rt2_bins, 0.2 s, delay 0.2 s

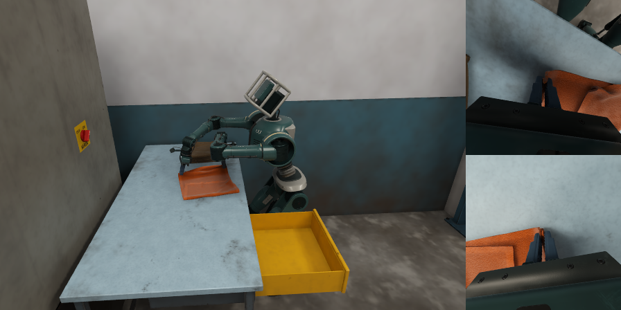R 571 -107 846, 28 3 -96, 15 -99 1, 8. L 299 -151 850, -5 -4 -100, -15 99 -3, 7. Base. Camera 448 1542 1686, -11 -91 -41, -99 13 -1

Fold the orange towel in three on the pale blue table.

0 126 143 141 120 124 128 243 126 144 141 118 128 128 243 128 128 128
